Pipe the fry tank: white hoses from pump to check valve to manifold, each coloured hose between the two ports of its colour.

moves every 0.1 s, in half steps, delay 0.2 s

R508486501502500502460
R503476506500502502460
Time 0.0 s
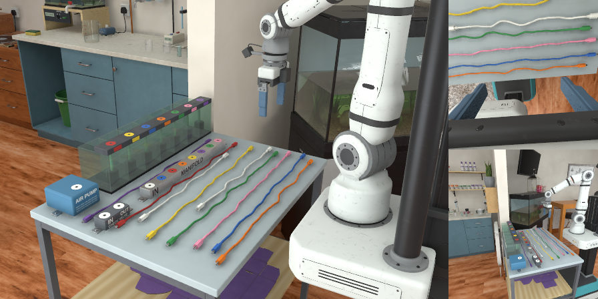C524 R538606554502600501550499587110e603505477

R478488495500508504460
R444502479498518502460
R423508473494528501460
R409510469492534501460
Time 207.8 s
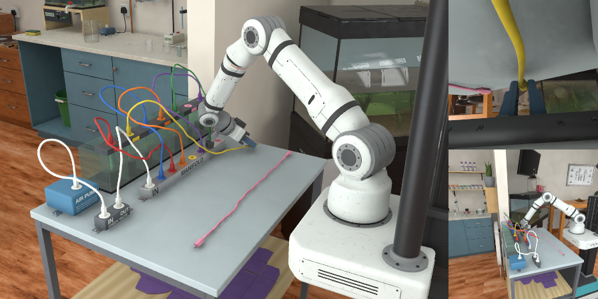C524 R533658620566565537451500587013e548542542

R504466434472506529500
R496480431472506529500
R491486428474506529500
R483492425474508529500
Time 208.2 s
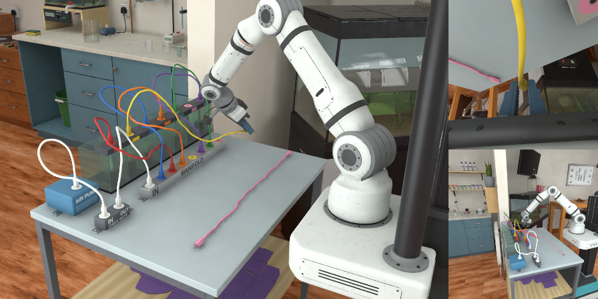C524 R528644614551582527454499589013e557530534

R477498425474508531500
R475504422474508531500
R473508422476508533500
R471508424476508533500
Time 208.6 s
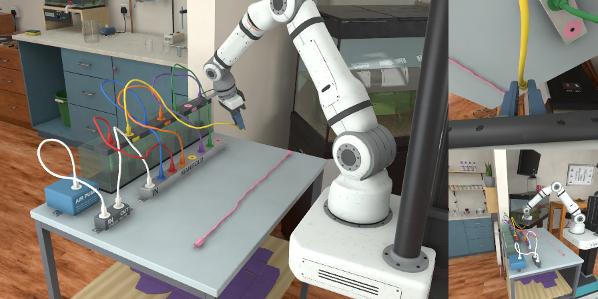C524 R518638605529595514458499591013e563523528

R468510428476508533500
R468514430478508534500
R468516434478506534500
R467520442480506536500
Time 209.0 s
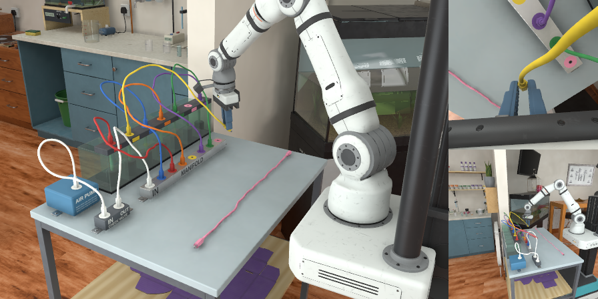C524 R507636595504600502463499593013e567520524

R464524449480508536500
R461530457480508536500
R458536465479506538500
R459542471481506538500
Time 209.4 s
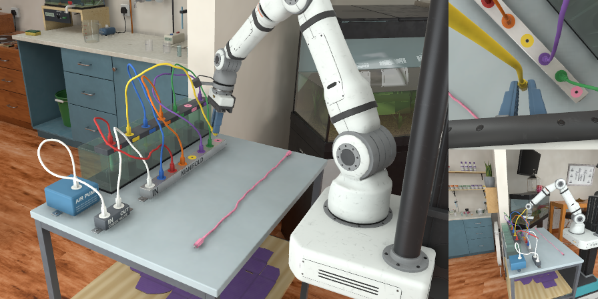C524 R495637588477597493468499595013e568520525

R465546476481506538500
R472546479484504536500
R482548484486504533500
R494548485489504523500
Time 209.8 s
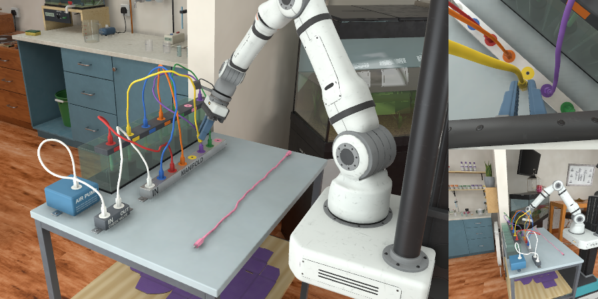C524 R484643586452586486472500596013e565524532

R502546484490502515500
R510534485
hold
hold
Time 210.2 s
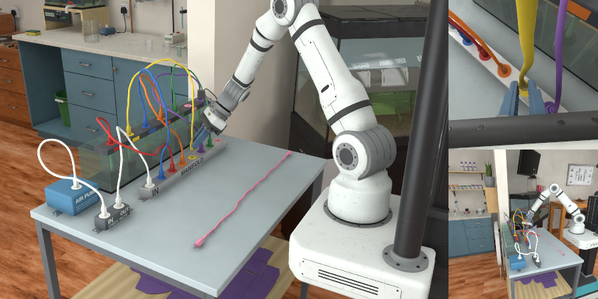C524 R480650587438577483473500596013e563530538

hold
hold
hold
hold
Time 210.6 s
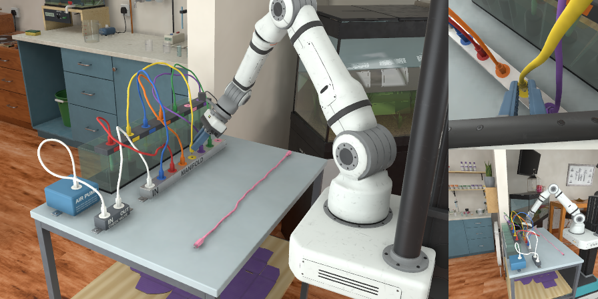C524 R480651587438577483473500596013e563530538

hold
hold
hold
hold
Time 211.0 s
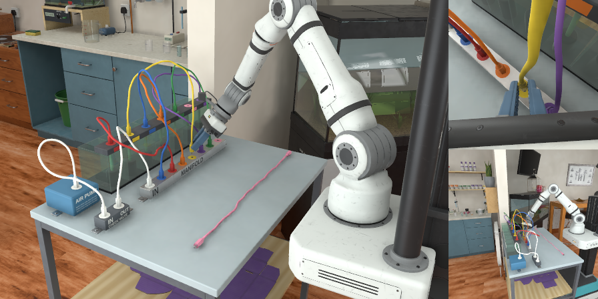C524 R480651587438577483473500596013e563530538

hold
hold
hold
hold
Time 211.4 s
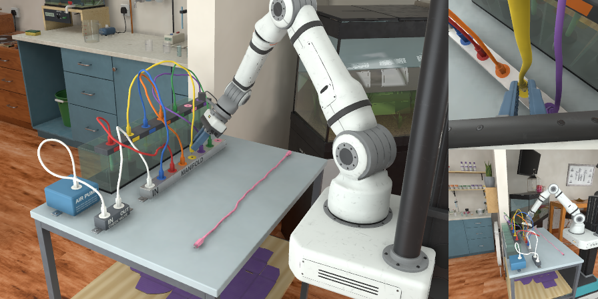C524 R480651587438577483473500596013e563530538

hold
R516514482
R516520482496500500500
R516524482
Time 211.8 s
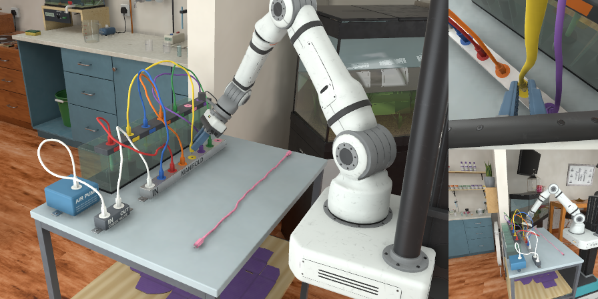C524 R480651587438577483473500596013e563530538

R516524482
R516522482
R516522482
R514522482
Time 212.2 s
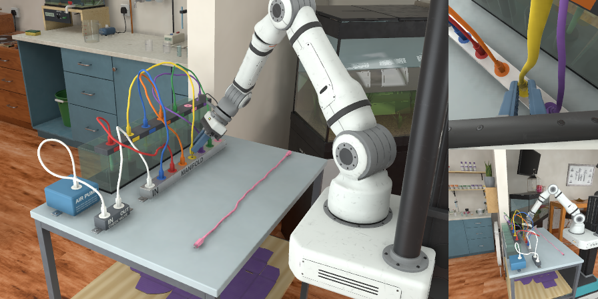C524 R480653587438576483474500596013e562531539

R514522484
R514526482
R514526482498498498500
R514530482
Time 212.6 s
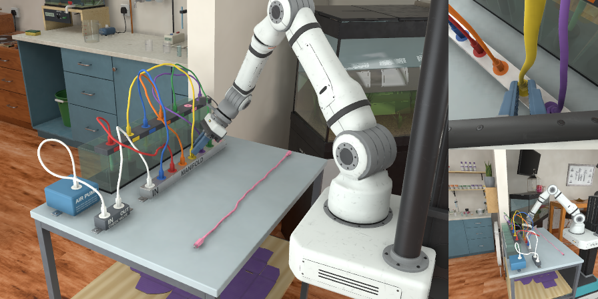C524 R480654587438576483474500596013e561532540

R514532482
hold
hold
hold
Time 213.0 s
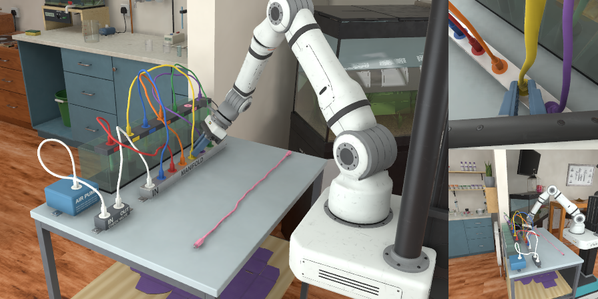C524 R480656587437576483474499596013e561533541

R514520482
R514516482497498496513
hold
hold
hold
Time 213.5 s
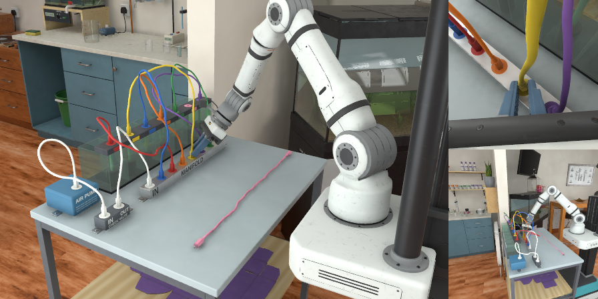C524 R480656587437576483474500596013e561533541

hold
hold
hold
hold
hold
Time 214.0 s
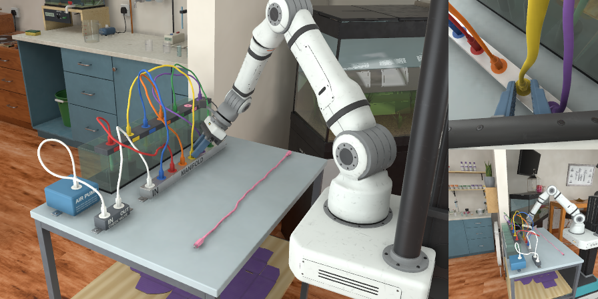C524 R480657587438577483474500596026e561533541

hold
R532490486498498498500
R551470492501496494500
R569452496508492485500
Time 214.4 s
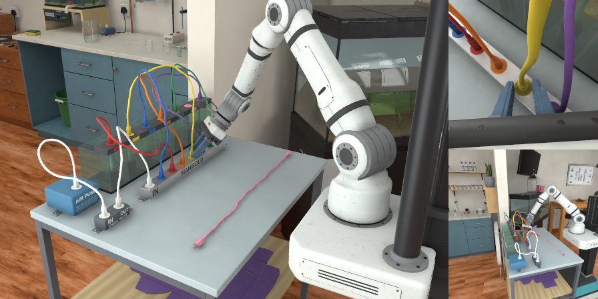C524 R480657587438577483474500596026e561532540

R577450497515488476500
R579452497521486472500
R579456497522486470500
R579464497522486470500
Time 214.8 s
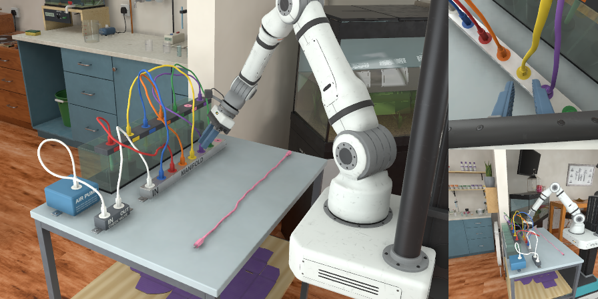C524 R491646589447584488468494594026e570523532

R577472497522486468500
R577480495522486468500
R575486497522486468500
R573494497522486468500
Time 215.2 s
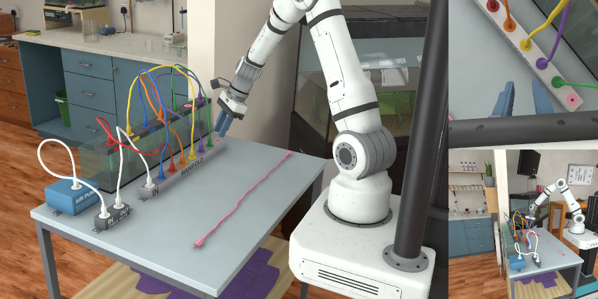C524 R505637591466594499457485589026e575516521

R571498498522486468500
R569502498522486468500
R569502498520486468500
R568502500522486468500
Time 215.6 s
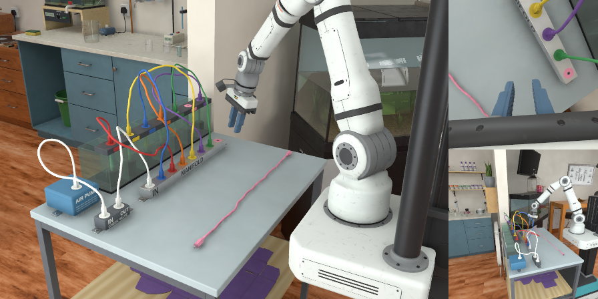C524 R517635592486598514445481581026e578513515

R568502502522486468500
R566504506522486468500
R567508510522486468500
R569514514522486468500
